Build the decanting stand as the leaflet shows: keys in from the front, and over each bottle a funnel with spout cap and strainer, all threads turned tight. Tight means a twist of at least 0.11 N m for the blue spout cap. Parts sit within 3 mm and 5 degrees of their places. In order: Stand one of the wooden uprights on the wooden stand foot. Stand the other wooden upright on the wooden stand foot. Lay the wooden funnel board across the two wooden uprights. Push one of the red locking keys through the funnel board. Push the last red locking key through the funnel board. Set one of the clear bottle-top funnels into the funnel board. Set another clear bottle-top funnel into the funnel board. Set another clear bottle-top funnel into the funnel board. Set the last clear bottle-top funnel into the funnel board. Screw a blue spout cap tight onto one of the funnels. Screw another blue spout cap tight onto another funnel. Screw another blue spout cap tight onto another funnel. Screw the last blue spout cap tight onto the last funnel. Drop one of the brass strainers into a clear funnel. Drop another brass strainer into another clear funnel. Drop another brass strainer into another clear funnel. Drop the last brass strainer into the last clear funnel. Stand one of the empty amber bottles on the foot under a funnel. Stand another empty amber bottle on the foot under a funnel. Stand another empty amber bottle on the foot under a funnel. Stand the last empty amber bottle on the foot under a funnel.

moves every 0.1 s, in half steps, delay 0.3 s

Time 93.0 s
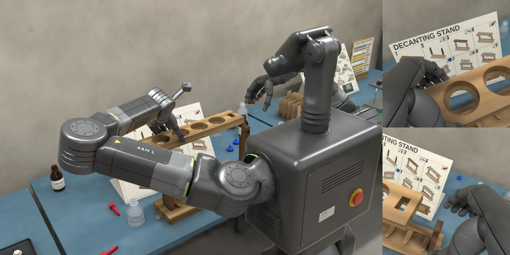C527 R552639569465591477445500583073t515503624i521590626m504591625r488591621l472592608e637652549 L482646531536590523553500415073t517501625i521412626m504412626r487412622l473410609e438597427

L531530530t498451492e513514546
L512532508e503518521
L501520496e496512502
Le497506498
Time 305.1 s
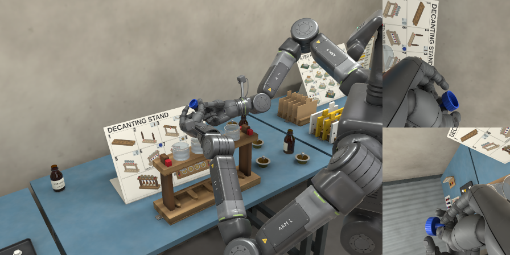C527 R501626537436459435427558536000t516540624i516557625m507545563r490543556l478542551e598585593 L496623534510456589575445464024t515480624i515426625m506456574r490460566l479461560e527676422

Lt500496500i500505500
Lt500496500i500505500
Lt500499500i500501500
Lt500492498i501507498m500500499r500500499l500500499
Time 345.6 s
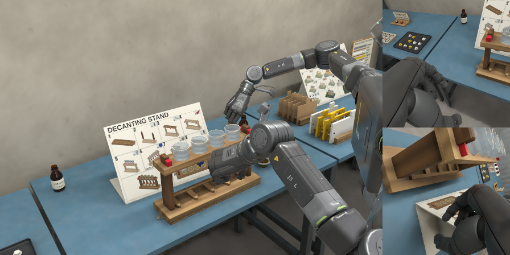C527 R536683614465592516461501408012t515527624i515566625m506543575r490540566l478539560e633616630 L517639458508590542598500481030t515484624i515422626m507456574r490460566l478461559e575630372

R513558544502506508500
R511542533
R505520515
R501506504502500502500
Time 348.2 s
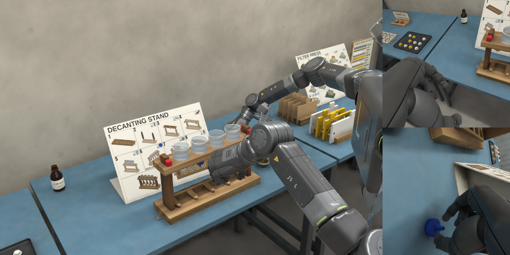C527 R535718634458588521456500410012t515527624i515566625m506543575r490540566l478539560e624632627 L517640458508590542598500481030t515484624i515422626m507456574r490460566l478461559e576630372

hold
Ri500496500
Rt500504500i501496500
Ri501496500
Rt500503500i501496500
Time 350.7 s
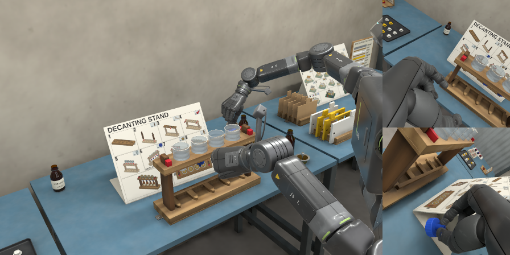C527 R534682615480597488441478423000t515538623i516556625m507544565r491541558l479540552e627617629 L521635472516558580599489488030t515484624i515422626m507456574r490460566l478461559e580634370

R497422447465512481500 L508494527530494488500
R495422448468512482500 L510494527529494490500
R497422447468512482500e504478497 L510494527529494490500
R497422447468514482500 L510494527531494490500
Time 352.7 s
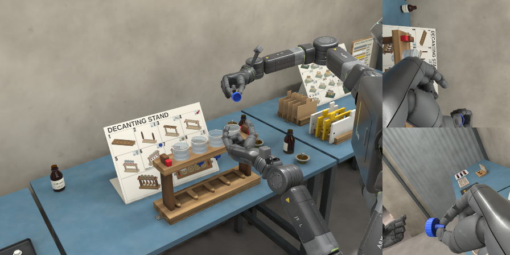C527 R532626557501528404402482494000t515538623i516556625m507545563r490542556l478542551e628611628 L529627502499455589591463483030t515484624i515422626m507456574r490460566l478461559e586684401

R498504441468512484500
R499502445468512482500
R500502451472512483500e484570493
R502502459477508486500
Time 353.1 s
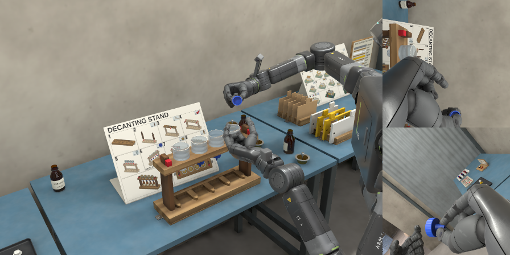C527 R532626546495505400400494505000t515538623i516556625m507545563r490542556l478542551e626617628 L529626504497451587591463482030t515484624i515422626m507456574r490460566l478461559e588688406

R503502465482506489500
R501500467484506491500
R501502467482506489500e493638456
R500502461477508488500e492660432
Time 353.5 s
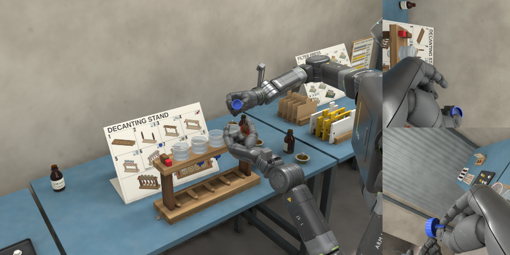C527 R532626536487487402401508512000t515538623i516556625m507545563r490542556l478542551e623630627 L529626504497451587591463482030t515484624i515422626m507456574r490460566l478461559e588687406

R499502457472512485500e489660408
R500500451470514484500e487650386
R499502447468514484500
R499502445468512484500
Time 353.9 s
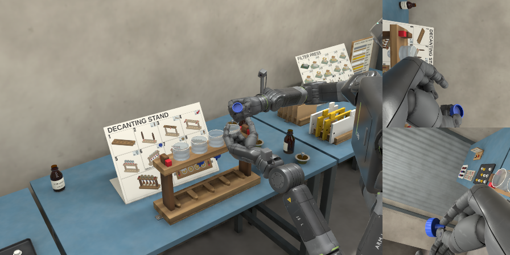C527 R532626529482475405402517514000t515538623i516556625m507545563r490542556l478542551e621657619 L529626504497451587591463482030t515484624i515422626m507456574r490460566l478461559e588688406

R500500451472510485500
R501498467482506489500
hold
hold
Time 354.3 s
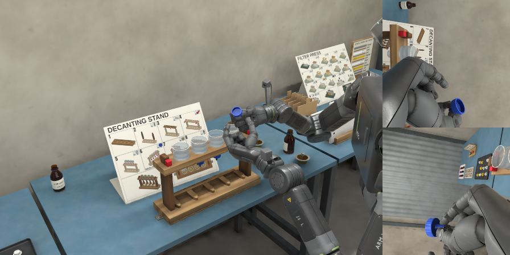C527 R531626519470459414407532518000t515538623i516556625m507545563r490542556l478542551e619684594 L529626504497451587591463482030t515484624i515422626m507456574r490460566l478461559e588687406

R500500502500500500500
Ri502490496r500501500
L500498502
L499492515501496506500
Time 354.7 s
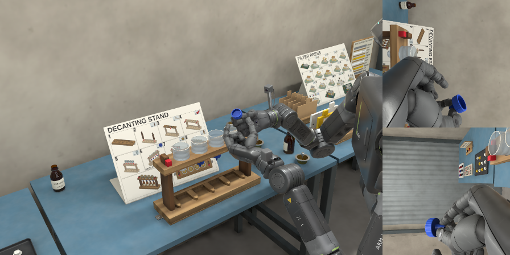C527 R531626515465453419409537518000t515538623i516556625m507545563r490542556l478542551e618690583 L529626503497451587591463482030t515484624i515422626m507456574r490460566l478461559e588687406

L500484529500494512500
L499480537500494510500
L499482535
L500488520
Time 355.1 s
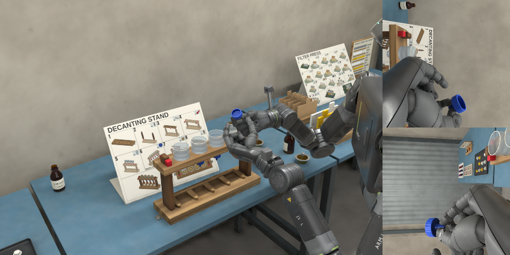C527 R531626515465453419409538518000t515538623i517555625m507545563r490543556l478542551e618691583 L529626504497450587592464483030t515484624i515422626m507456574r490460566l478461559e588688407

R502498500
L502498500
hold
L500498500t500497500i500503500
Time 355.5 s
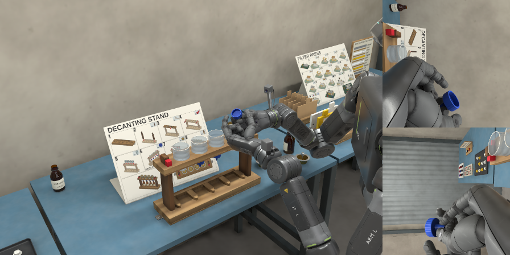C527 R531626515465453419409538518000t515538623i517555625m507545563r490543556l478542551e618691583 L529623511497450587594468485030t515484624i515422626m507456574r490460566l478461559e585691417

Lt500494500i500506500
L500498500i500506500
Lt500495500i500507500
Lt500496500i500507500
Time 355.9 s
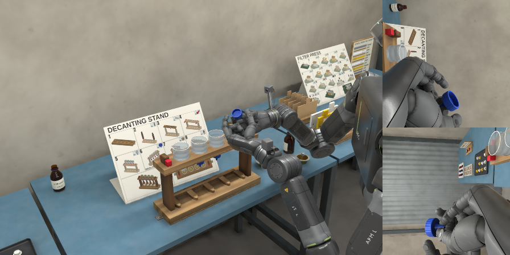C527 R531626515465453419409538518000t515538623i517555625m507545563r490543556l478542551e619691583 L529623511497450587594468485030t515484624i515422626m507456574r490460566l478461559e585691417

Lt500496500i500507500
Lt499496500i500507500
Lt499500500
Lt500493499i501508498r500500499
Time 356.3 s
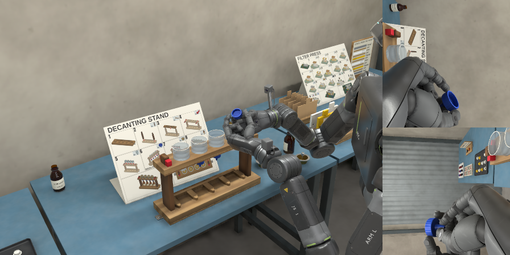C527 R531626515465453419409538518000t515538623i517555625m507545563r490543556l478542551e619691583 L529623511497450587594468485019t515478624i515431626m507456574r490460566l478461559e585691417

Lt502485496i503515495m500500497r500500497l501499498
Lt502478494i503520493
Li503519493m500500497r500500497l501499497
Lt502478494i503521493m500500497r500500497
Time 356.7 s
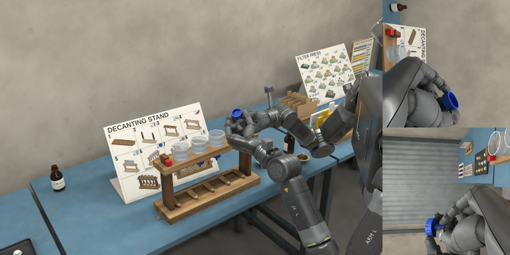C527 R531626515465453419409538518000t515538623i517555625m507545563r490543556l478542551e619691583 L529623511497450587594468485017t515477625i515435626m507456574r490460566l478461559e585691417

Lm500500497r500500497l500500498
Lm500500497r500500497l500500498
Rt502507498i501492497
Rt500503499i500497499 Lm500500497r500500497l500499498
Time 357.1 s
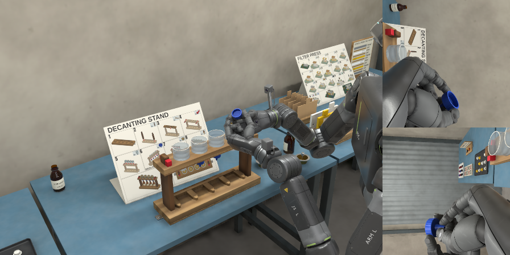C527 R531626515465453419409538518000t515538623i517555625m507545563r490543556l478542551e619691583 L529623511497450587594468485015t515475624i515436626m507456570r490460562l479460556e585691417

Rt500499500i500501500
Rt500499500i500501500 Lm500500497r500499498l500499498
Rt500498500i500502500
Rt500498500i500502500 Lm500499498r499499499l500499498
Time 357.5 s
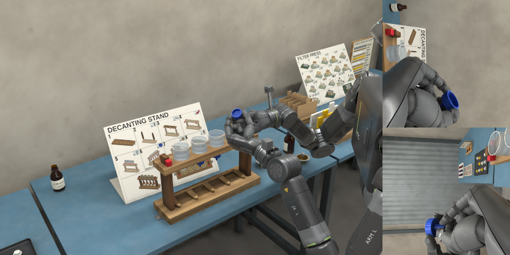C527 R531626515465453419409538518000t515537624i517555625m507545563r490543556l478542551e619691583 L529623511497450587594468485015t515475624i515436626m507456567r490460559l479460554e585691417

Rt500495500i499505500m500500501r500500501l500500501
Ri499505500m500499505r500500503l500498504 Lr500499499
Rt500496500i499505500m500499504r500499504l501497504
Rm500499507r500498507l500499504
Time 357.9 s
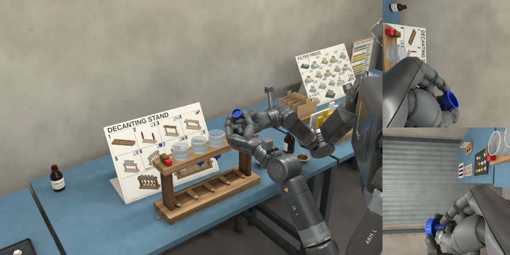C527 R531626515465453419409538518001t515535624i517558625m507545563r490543556l478542551e619691583 L529623511497450587594468485015t515475624i515436626m507456564r490459557l478459552e585691417

Rm500500504l500500502 Lr499499499
Rt500499501m500501504r500500503l500500502
Rm500500502r500500502
Rm500500502r500500502l500500502
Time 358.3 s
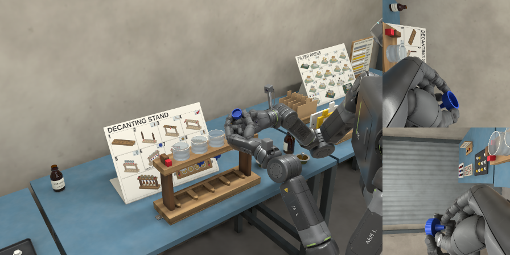C527 R531626515465453419409538518008t515530624i516563625m507544568r490541561l478539555e619691583 L529623511497450587594468485015t515475624i515436626m507455563r490458556l478458551e585691417

Rm499500502
Rt501499500m499500502r500499501l501500502
hold
R504504509t501493500i500506501m500500501
R512514528t501486500i500511501l500500501
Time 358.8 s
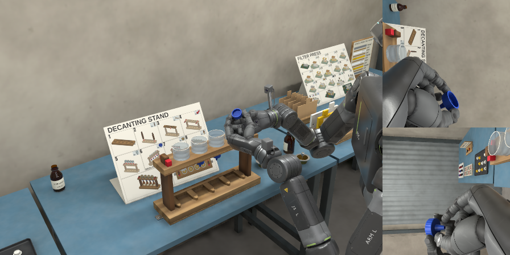C527 R531626515465453419409538518009t515530625i516564625m506544573r490541566l478540558e619691583 L529622511497450587594468485015t515475624i515436626m507455563r489457556l478458551e585691417

R515518536502500500500t500482499i499516500 Le491492486
R511512522t499483500i499517500 Le477478466
R504502507t499486500i499515500 L500498500500500502500e468466453
Rt500492500i500509500 Le468460453
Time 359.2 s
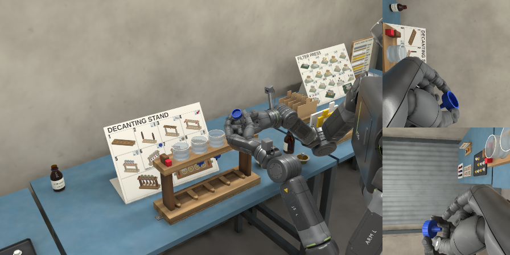C527 R532628518465454419409538518022t516521625i516572626m506544574r490540566l479540559e621690586 L529623511497450587594468485015t515475624i515436626m507455563r489457556l478458551e585691417

Le468458455
Le469456459
Le472458463
R502500508504500499500 L503506504498498500500e483472477
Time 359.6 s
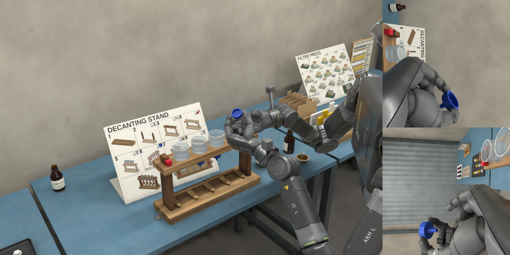C527 R533629520465454418409537518046t515505624i515589626m506544574r490540566l479540559e624689590 L529622511497450587594469485015t515475624i515436626m507455563r489457556l478458551e580685409

R503508526518498496500 L504526511494496499500e500498498
R506510540531498492500 L504548522487492498500e513520516
R503508542537498490500 L505570534482488500500e522534528
R501504536537496490500 L508584539480486500500e528540535
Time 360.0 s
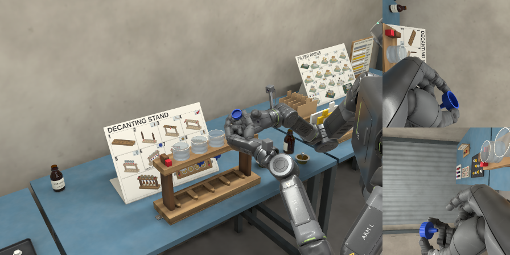C527 R533629521465456417409538519047t515504624i515589626m506544574r490540566l479540559e624689590 L529624511496451587594469486015t515475624i515436626m507455563r489457556l478458551e575677402

R499504533539496490500 L508590541478484500500e533542540
R498502529539496490500 L510592539478484500500e535542544
R498502529539496490500 L510594541477484499500e538540545
R497504527536496488500 L508594541477484499500
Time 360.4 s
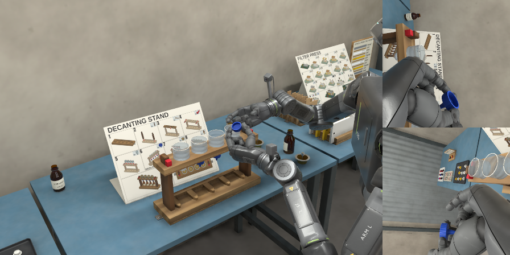C527 R534632529465481408411538526047t515504624i515589626m506544574r490540566l479540559e624674608 L530639518489462592595467498015t515475624i515436626m507455563r489457556l478458551e579683407

R498502529539496490500 L508590541476484501500
R497504527539496490500 L508594541475484499500e541532551
R497504527539496490500 L508594541477484499500e539526551
R495502526538496488500 L509592543477484499500e538524556
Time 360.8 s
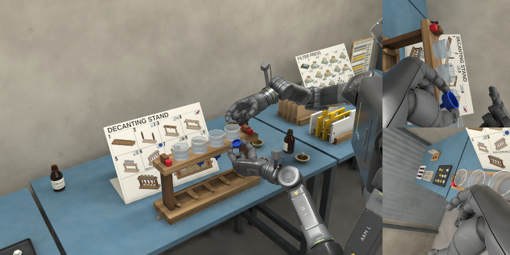C527 R533634535467508406413536534047t515504624i515589626m506544574r490540566l479540560e623658618 L531659527478477595594468514015t515475624i515436626m507455563r489457556l478458551e586691416

R497502525539496490500 L510586551480486500500e536522564
R497504525539498490500 L511574565484488499500e532516575
R497504523537498490500 L514548581490492500500e522508587
R495502524539496490500 L513526593e511500594
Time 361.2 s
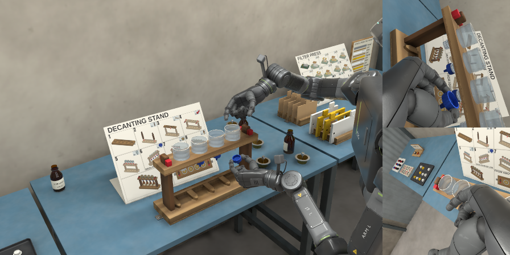C527 R533636541471536411415532541047t515504624i515589626m506544574r490540566l479540560e620648622 L532679536467494594591472530015t515475624i515436626m507455563r489457556l478458551e595697427

R495504524539496490500 L503508593e483490587
R497504523539496490500 L492498583e458478572
R496506521536496488500 L486494560e449474551
R496504521538496488500 L486494540e458476533
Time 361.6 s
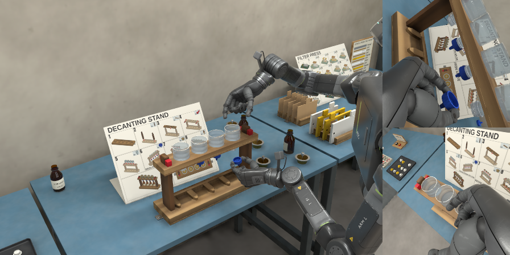C527 R532639548476561424415526547047t515504624i515589626m506544574r490540566l479540560e614642622 L534689554463499593590474536015t515475624i515436626m507455563r489457556l478458551e599700444

R496506521539498490500 L493496518e477486517
R496506521539498490500
R498506521539496490500
R498504521539496490500
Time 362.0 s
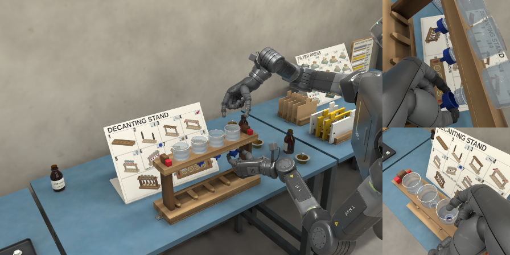C527 R532641554484580442416519551047t515504624i515589626m506544574r490540566l479540560e608636620 L532688566463499593590474536015t515475624i515436626m507455563r489457556l478458551e591695456

R496506521537496490500
R496508521537496490500
R496508521539496490500
R498514519537498490500
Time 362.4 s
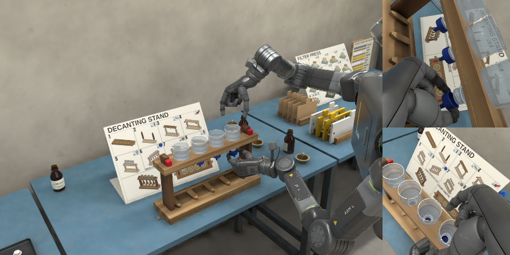C527 R531643559490593466416511553047t515504624i515589626m506544574r490540566l479540560e601632618 L532688566463499593590474536015t515475624i515436626m507455563r489457556l478458551e590694457

R499530516533498491500
R498546513525498493500
R499550506514498497500
R502542502
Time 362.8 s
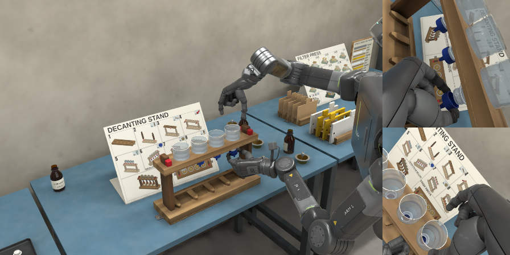C527 R530646565498600491415503552047t515504624i515589626m506544574r490540566l479540560e596628615 L532688566463499593590474536015t515475624i515436626m507455563r489457556l478458551e590694457

R504522499
hold
hold
hold
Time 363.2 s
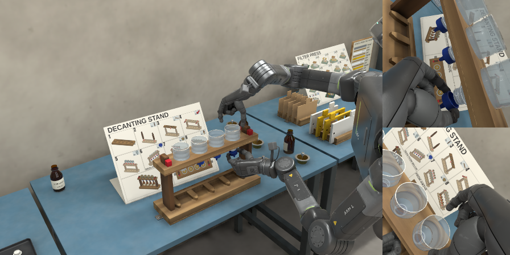C527 R530656567500600500414500551047t515504624i515589626m506544574r490540566l479540560e596631615 L532688566463499593590474536015t515475624i515436626m507455563r489457556l478458551e590694457

R499498496
R500498498500484500500e515492511
R502498498500442500500
R502498500500406500500
R504498499500390500500
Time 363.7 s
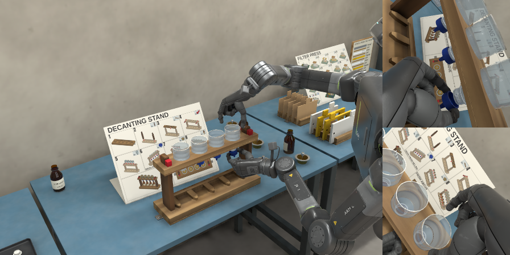C527 R530656567500600500414500551047t515504624i515589626m506544574r490540566l479540560e597631615 L532688566463499593590474536015t515475624i515436626m507455563r489457556l478458551e590694457

R502496500500388500500
R501496496498392500500
R499498496498396500500
R500498498498394502500
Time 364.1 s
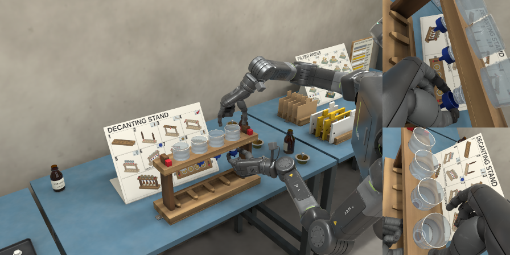C527 R531656567501600501401501489047t515504624i515589626m506544574r490540566l479540560e607631621 L532688566463499593590474536015t515475624i515436626m507455563r489457556l478458551e590695457

R500498498498392502500
R500498498500388500500
R499498496500386500500
R501498496500386500500e422492449
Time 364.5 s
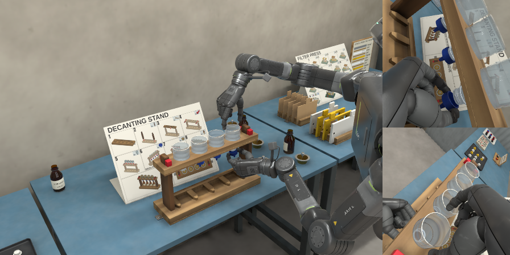C527 R530656567500600500435500424047t515504624i515589626m506544574r490540566l479540560e609633622 L532688566463499593590474536015t515475624i515436626m507455563r489457556l478458551e590695457

R501500496500390502500
R505516495500424502500
R509534494
R510530498502494500500
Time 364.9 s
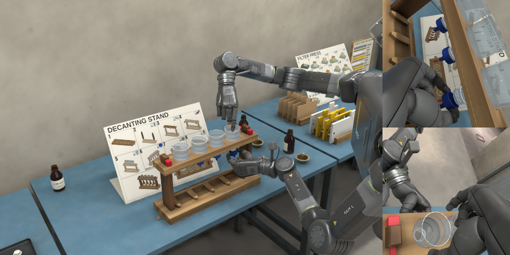C527 R530656567500600500510500400047t515504624i515589626m506544574r490540566l479540560e595634613 L532688566463499593590474536015t515475624i515436626m507455563r489457556l478458551e590695457

hold
R502500498
hold
hold
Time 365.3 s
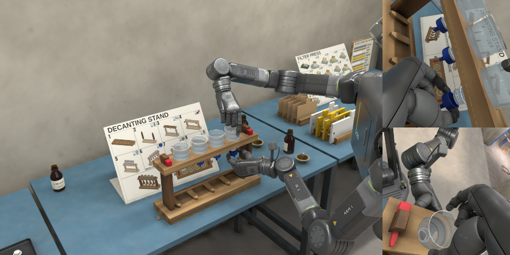C527 R531661567500600500533500405047t515504624i515589626m506544574r490540566l479540560e589635609 L532688566463499593590474536015t515475624i515436626m507455563r489457556l478458551e590695457

hold
Rt500506500i500496500
Rt500512500i500491500
Rt500506500i500489500
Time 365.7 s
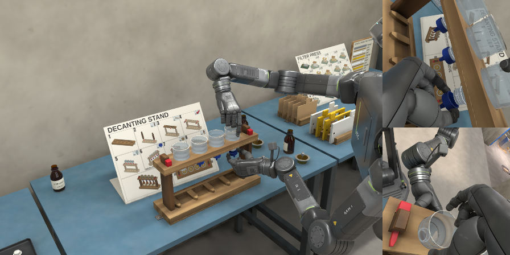C527 R531662567500600500532500405047t515504624i515589626m506544574r490540566l479540560e589635608 L532688566463499593590474536015t515475624i515436626m507455563r489457556l478458551e590695457

Rt500505500i500496500
Rt500505500i500495500
Rt501525496i502478496m500500498r500501498l500500498
Rt504541488i505461488m500500497r500500497
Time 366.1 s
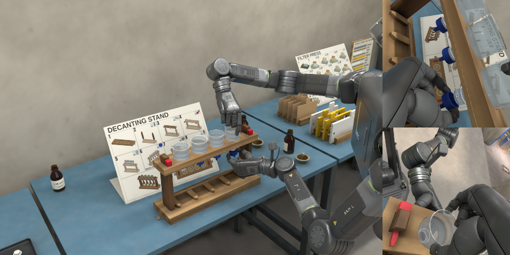C527 R531662567500600500532500405036t515512624i515581626m506544574r490540566l479540560e589635609 L532688566463499593590474536015t515475624i515436626m507455563r489457556l478458551e590695457

Rt505545485i506456484m500500497l501500497
Rt504542486i505458485m500500497r500500497
Rt504534491i503465490m500500497r500500497l501501498
Rt503525494i503474494m500500497r500500497l500500498
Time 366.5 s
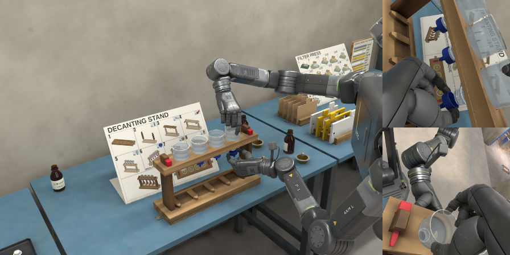C527 R531662567500600500532500405030t515516624i516579625m506544572r490540564l478540558e589635609 L532688566463499593590474536015t515475624i515436626m507455563r489457556l478458551e590695457

Rt502517497i502482497m500500497r500500497l500500498
Rt501513498i500487498m500500497l500500498
Rt501508499i500492499m500500497r500501497l500501498 L502496498
Rt501506500i500494500m500500497l500501498 L504490497502500498500e491496498
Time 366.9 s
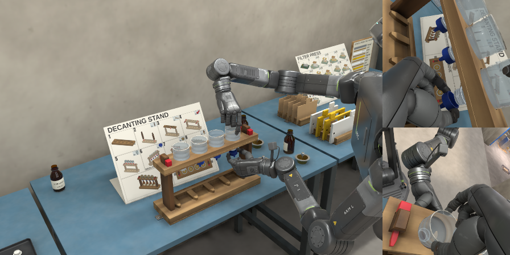C527 R531662567500600500532500405030t515516624i516578625m506544568r490540560l479540555e589635609 L532688566463499593590474536015t515475624i515436626m507455563r489457556l478458551e590695457

Rt501505500i500495500m500501499r499501499 L505486497e485494497
Rt501509499i500493499m500500501r499501500 L504486497e481492498
Rt501514498i501487498 L502490498e483492497
Rt502521497i502481497m501500500r500501500 L497494496e485492497
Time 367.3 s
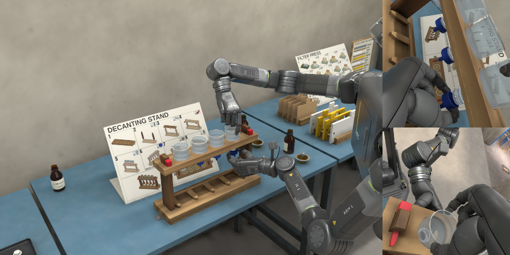C527 R531662567500600500532500405033t515514624i515580625m506544564r491541557l479541552e589635609 L532687566463499593589473535015t515475624i515436626m507455563r489457556l478458551e589694456

Rt502525495i503476496m500501499r500501499 L497496495e489494498
Rt501524495m500501498l500501499 L497498495e493498497
Rt501521496i502479496r500501499 L497496496499500506500
Rt501519497i501481497r500501499 L497496496493500518500
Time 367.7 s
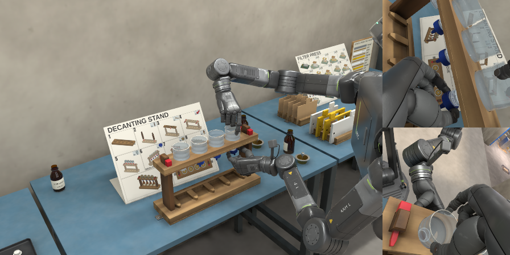C527 R531662567500600500532500405032t516515624i515580625m507544565r490542558l478541552e589635609 L532686566463499593589473536015t515475624i515436626m507455563r489457556l478458551e586693456

Rt501516498i501484498m500500499 L500494498490500529500
Rt501513498i501486498 L500494498486500533500e504502499
Rt501511499i501489499 L502494498490500529500
Rt501510499i501490499 L504494497495500515500
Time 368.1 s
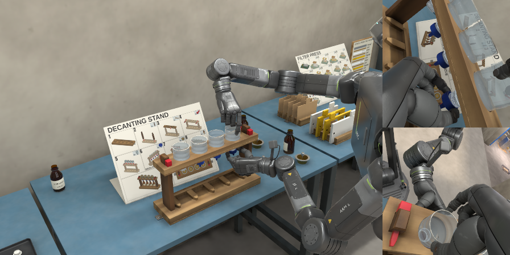C527 R531662567500600500532500405031t515516624i515579625m506545563r490543556l478542551e589635609 L531686565463499593591481536015t515475624i515436626m507455563r489457556l478458551e585692455

L504494497
Rt501513498i501488499
Rt501515498i501486498 L502496498500500500500
Rt501516498i501484498
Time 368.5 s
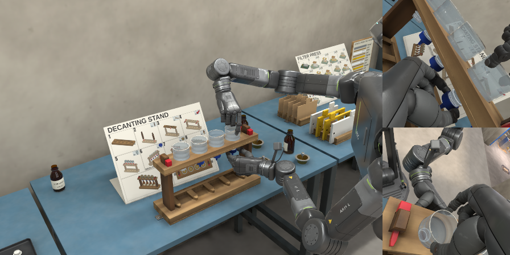C527 R531662567500600500532500405033t515514625i515580625m506545563r490543556l478542551e589635609 L531685566463499593593498537015t515475624i515436626m507455563r489457556l478458551e585693455

Rt501517498i502483498
Ri502484498
Rt501515498
Ri501485498 L504496497
Rt500513498i501486498
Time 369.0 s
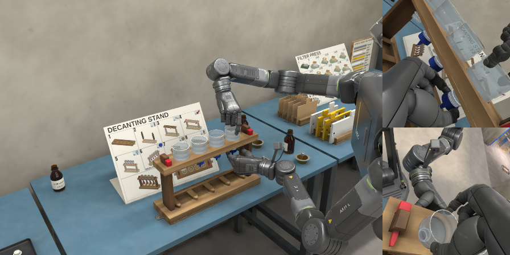C527 R531662567500600500532500405032t516515625i515580625m506545563r490543556l478542551e589635609 L531685566463499593593498537015t515475624i515436626m507455563r489457556l478458551e585693455

Ri501487499
hold
Rt500512498
Rt501513498i502486498
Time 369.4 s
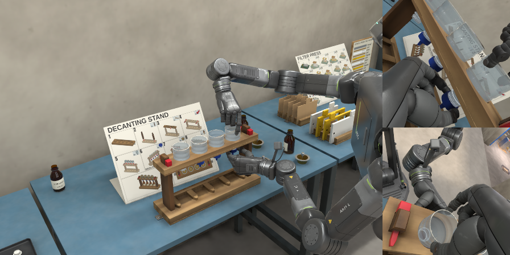C527 R531662567500600500532500405032t515515625i515580625m506545563r490543556l478542551e589635609 L531685566463499593593498537015t515475624i515435626m507455563r489457556l478458551e585693455

Rt501514498i502485498
R502498498500502500500t501515498i501484498
R502498498500518500500t501517498i501483498
R502498498500542500500
R502498498500570502500t501516498i501484498e555506542
